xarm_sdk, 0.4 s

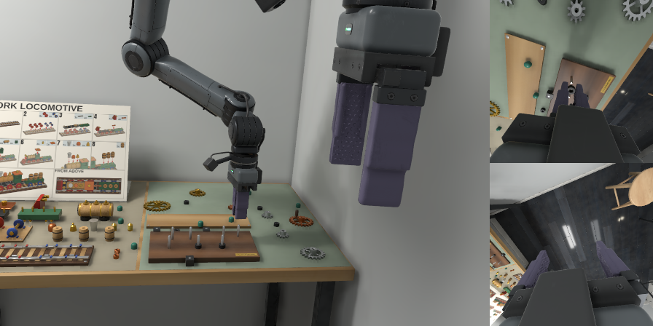R 303 -437 414, 0 0 -100, 0 -100 0, 94. L 232 260 81, 0 0 -100, 27 -96 0, 15. Base. Camera 192 -791 514, 4 96 -28, 100 -2 7
right.set_servo_cartesian([302.6, -437.3, 414.4, -180.0, 0.0, 0.0])
right.set_gripper_position(850)
left.set_servo_cartesian([232.3, 260.4, 81.0, 180.0, 0.0, 15.7])
left.set_gripper_position(134)
base.move(0.0, 0.0, 0.0)

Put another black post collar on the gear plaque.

right.set_servo_cartesian([302.7, -437.3, 414.5, -180.0, 0.0, 0.0])
left.set_servo_cartesian([233.5, 260.2, 69.0, 179.9, 0.0, 15.7])
left.set_gripper_position(0)
base.move(0.0, -0.1, 0.0)
